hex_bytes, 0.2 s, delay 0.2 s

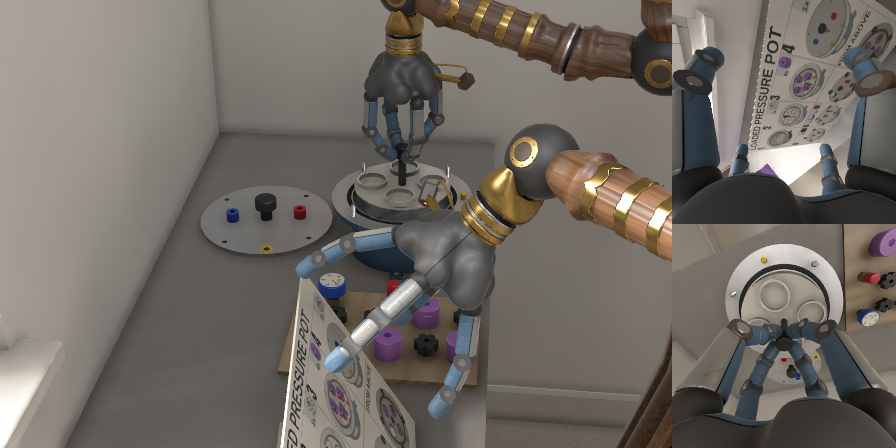R 96 886 1690, 0 100 0, -94 0 -33, 19, tips 0 -18 178, 19 0 178, 0 21 179, -20 0 178. L 28 787 1040, -64 76 -5, 36 36 86, 195, tips 0 110 179, 110 0 179, 0 -110 179, -110 0 179. Base. Camera 1078, -1 52 85, 100 2 0

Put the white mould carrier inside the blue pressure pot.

8068038C3800800800FA3800800800800800800800800800800800800800800800800800800000800800800800800800800800800800800800800800800
